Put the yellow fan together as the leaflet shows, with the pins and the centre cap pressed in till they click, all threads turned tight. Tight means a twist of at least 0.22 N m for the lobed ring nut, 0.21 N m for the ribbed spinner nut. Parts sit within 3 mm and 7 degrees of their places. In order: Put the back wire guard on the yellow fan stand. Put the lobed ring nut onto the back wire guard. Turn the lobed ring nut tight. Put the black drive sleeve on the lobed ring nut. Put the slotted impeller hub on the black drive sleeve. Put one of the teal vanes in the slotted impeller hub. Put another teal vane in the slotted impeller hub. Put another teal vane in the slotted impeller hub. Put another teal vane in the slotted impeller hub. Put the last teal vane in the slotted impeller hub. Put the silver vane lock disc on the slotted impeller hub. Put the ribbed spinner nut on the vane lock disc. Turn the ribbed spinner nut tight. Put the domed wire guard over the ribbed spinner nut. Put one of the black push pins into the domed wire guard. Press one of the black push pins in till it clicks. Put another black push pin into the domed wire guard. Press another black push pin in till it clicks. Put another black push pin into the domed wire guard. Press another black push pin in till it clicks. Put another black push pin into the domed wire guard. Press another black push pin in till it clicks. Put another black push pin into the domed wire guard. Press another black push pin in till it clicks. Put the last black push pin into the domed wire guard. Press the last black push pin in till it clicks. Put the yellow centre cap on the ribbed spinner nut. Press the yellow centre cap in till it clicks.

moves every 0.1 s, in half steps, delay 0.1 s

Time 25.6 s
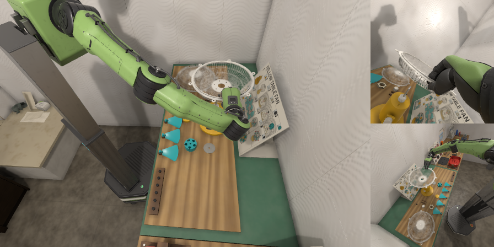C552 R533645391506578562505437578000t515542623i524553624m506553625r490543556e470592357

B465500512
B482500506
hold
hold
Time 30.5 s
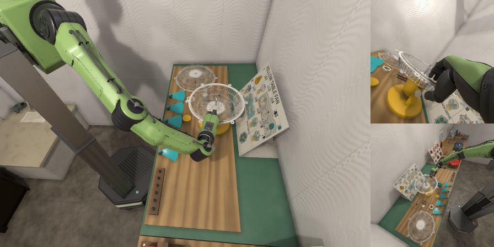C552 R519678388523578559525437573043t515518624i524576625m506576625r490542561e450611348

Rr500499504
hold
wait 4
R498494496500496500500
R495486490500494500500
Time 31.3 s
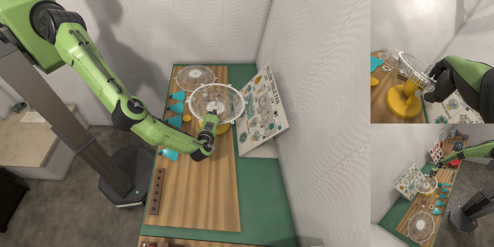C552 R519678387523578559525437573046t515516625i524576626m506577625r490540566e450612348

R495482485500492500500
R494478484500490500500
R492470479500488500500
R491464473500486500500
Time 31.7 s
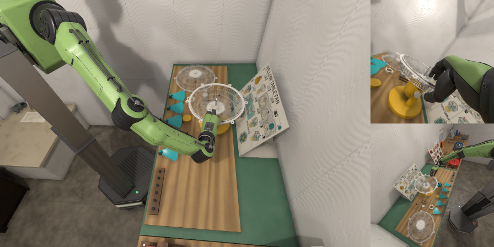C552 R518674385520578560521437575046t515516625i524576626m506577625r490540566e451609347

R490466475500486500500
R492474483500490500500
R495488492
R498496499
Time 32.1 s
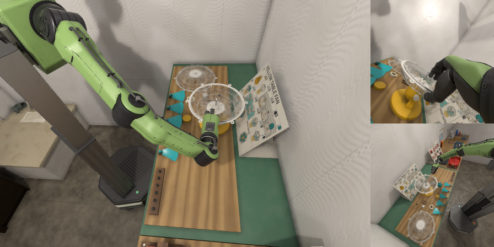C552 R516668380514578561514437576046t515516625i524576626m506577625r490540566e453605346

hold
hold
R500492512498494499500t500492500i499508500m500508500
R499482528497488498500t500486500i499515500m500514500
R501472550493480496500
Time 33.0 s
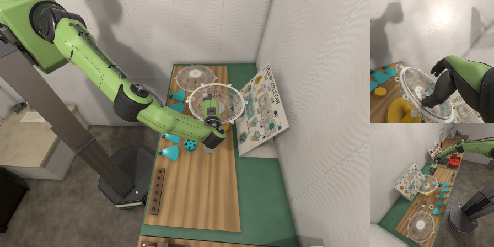C552 R515662395508580559498441581073t515503625i523591626m506591625r490540566e458596346

R486502607503498488500
R484504606504504486500
R483504605504508486500
R479502603503512488500
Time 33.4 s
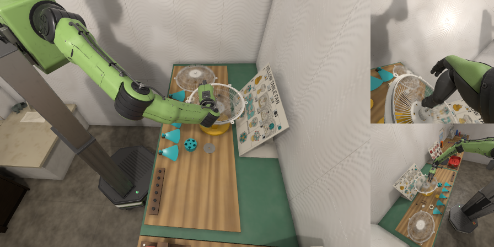C552 R513662415512579560491441580074t515502625i523591626m506591625r490540566e458596346

R477500599503516488500
R475498591504520490500
R474496585504522493500
R471496579507524497500
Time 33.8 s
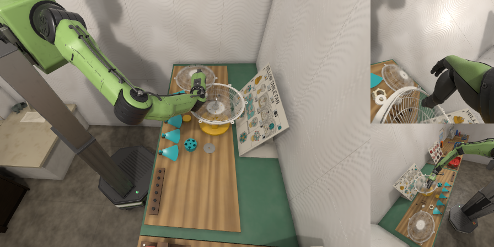C552 R508662438527576559495440580074t515502625i523591626m506591625r490540566e455602347

R472498570506528502500
R474504559505530508500
R475510550507530512500
R480522539505530515500
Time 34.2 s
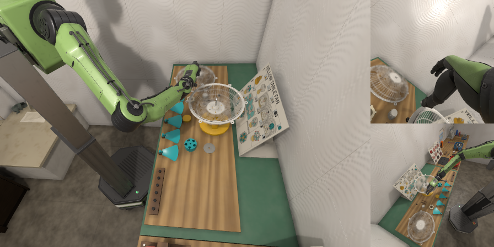C552 R503661452537574556508437577074t515502625i523591626m506591625r490540566e448616349

R484532528504530517500
R489540521500528519500
R492544521499528521500
R493550519496528521500
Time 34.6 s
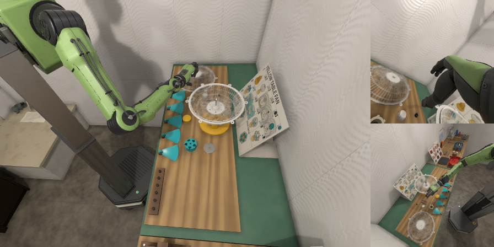C552 R499668459540578549535438570074t515502625i523591626m506591625r490540566e436631356

R493554519493526522500
R493556519490524522500
R494558517489524524500
R495560516487522525500
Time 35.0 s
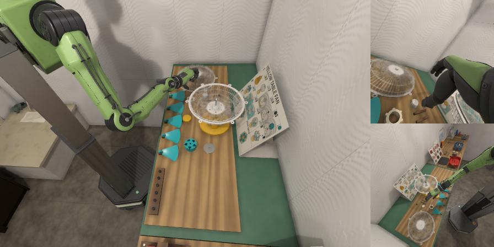C552 R497680463536586537558448563074t515502625i523591626m506591625r490540566e427642367

R495560516485520524500
R495560516483518523500
R498560515482516524500
R497558512479516525500
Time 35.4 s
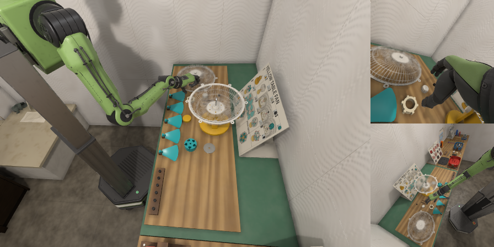C552 R495693466524594523575467558074t515502625i523591626m506591625r490540566e423648380

R499554509479514525500
R498550506480512523500
R498544506483510520500
R498532503488508516500
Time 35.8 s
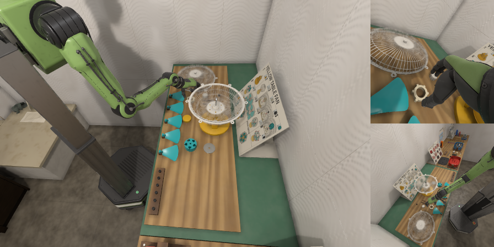C552 R494705467508599507584490553074t515502625i523591626m506591625r490540566e424650393

R499520502491506511500
R500508500
hold
hold
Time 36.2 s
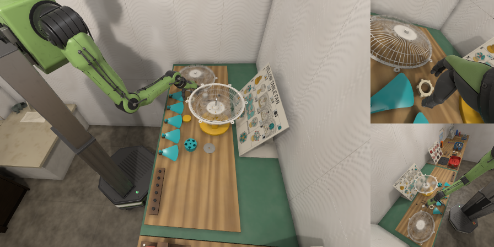C552 R494710468500600500587500549074t515502625i523591626m506591625r490540566e426650399

hold
hold
R501510503500498500500
R501522503
R501528503500498500500
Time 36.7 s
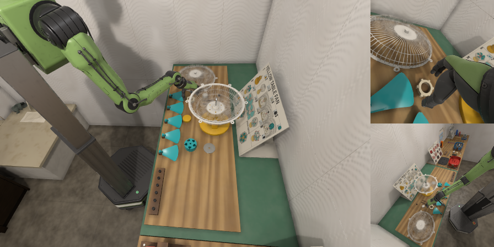C552 R494711468500600500587500550074t515502625i523591626m506591625r490540566e426650399

R501526503
R500522500500498500500
R500518500
R500510500501498498500
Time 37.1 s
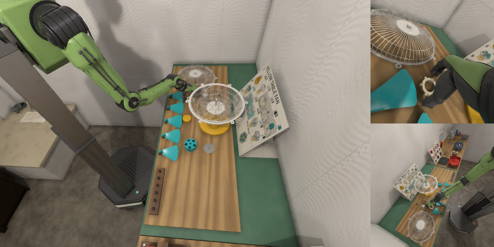C552 R494716468500600500586501551074t515502625i523591626m506591625r490540566e426650401

hold
R498500499500500500500
hold
Rt500504500i500497500m500496500
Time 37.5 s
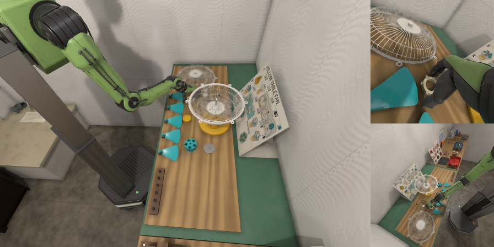C552 R494718468500600500586500552074t515502625i523591626m506591625r490540566e426650401

Rt500505500i500496500m500495500
Rm500495500
Rt500504500i500496500m500495500
Rt500504500i500496500m500495500
Rt500504500i500496500m500495500
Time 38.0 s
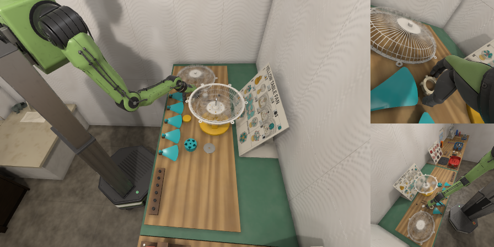C552 R494718468500600500586500552064t515507625i523587626m506585625r490540566e426650401

Rt500504500i500496500m500495500
Rt500504500i500496500m500495500
Rt500499500i500495500m500499500
Ri501495500
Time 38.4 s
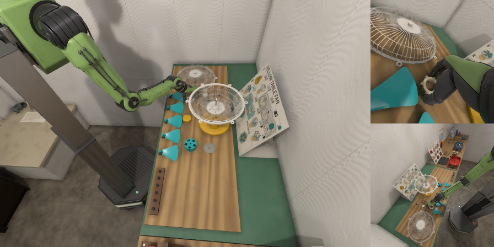C552 R494718468500600500586500552056t515510625i523582626m506580626r490540566e426650401

Ri501495500
Ri500495500
Ri500494500
Ri500494500
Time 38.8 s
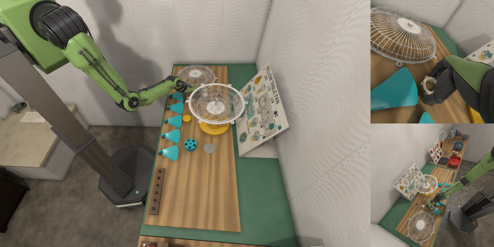C552 R494718468500600500586500552054t515509625i524576626m506581626r490540566e426650401

Ri500494500
Rt500509500i499497499m500496499
Rt501518498i499494498m500492498r500500497
Rt502526497i499491498m500489498
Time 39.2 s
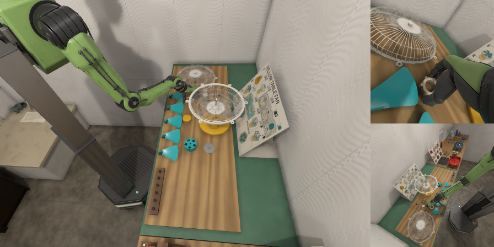C552 R494718468500600500586500552053t515508624i524572626m506580625r490540566e426650401

Rt502523497i499490498m500490498r500500497
Rt502523496i499487497m500488497r500500497
hold
R500490500i498487497r500500497
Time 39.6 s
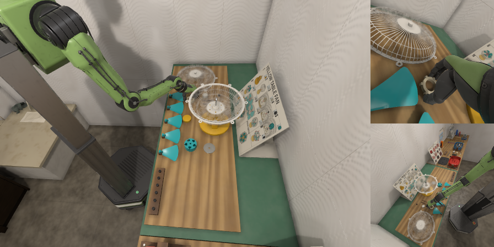C552 R494718468500600500586500552049t515512624i524573625m506579625r490540562e426650401

R500480500500502500500
R500472500t502523497r500501497
R500470500500502500500
R500472500500502500500
